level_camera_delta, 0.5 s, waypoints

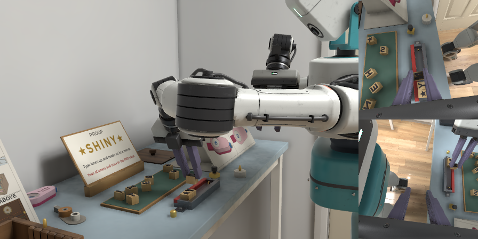R 244 211 1033, -24 87 -44, -88 0 48, 40. L 26 316 959, 22 88 42, 89 0 -45, 25. Base. Camera 391, 0 18 98, 100 3 0

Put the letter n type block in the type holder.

R500501501 L504508496500502500475 B500500500
